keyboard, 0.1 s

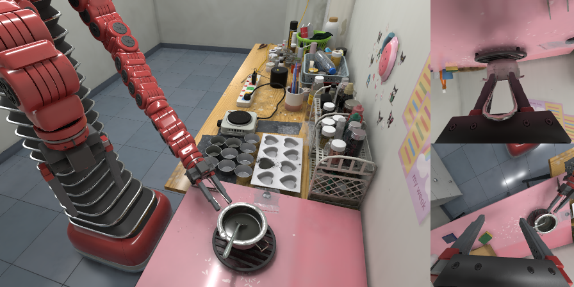R -241 379 332, 0 100 0, 74 0 68, 80. L -9 631 508, 54 36 -76, 82 -1 58, 31. Camera 706, -3 62 78, 100 5 0

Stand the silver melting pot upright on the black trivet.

L> f2 x31
